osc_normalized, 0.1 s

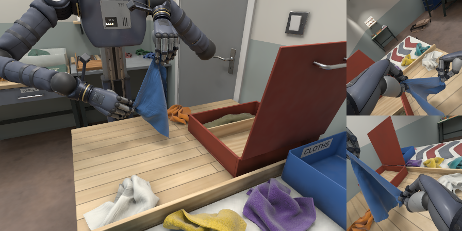R 489 -48 994, -26 81 -52, 95 31 1, 0, tips 13 48 121, 22 46 124, 2 55 127, -13 46 122, -28 49 109. L 489 59 1138, 10 -10 -99, -98 18 -12, 0, tips 13 -42 124, 22 -48 125, 5 -51 127, -12 -47 122, -28 -49 109. Base. Camera 1165 -195 1304, -81 37 -46, 41 91 1

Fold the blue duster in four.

[0.004, 0.029, -0.015, 0.030, 0.006, 0.008, 1.00, 0.000, 0.000, 0.000, 0.000, 0.000, 0.000, 0.000, 0.000, 0.000, 0.000, 0.000, 0.000, 0.000, 0.000, 0.000, 0.000, -0.016, 0.013, 0.027, -0.013, 0.000, 1.00, 0.000, 0.000, 0.000, 0.000, 0.000, 0.000, 0.000, 0.000, 0.000, 0.000, 0.000, 0.000, 0.000, 0.000, 0.000, 0.000, 0.000, 0.000]
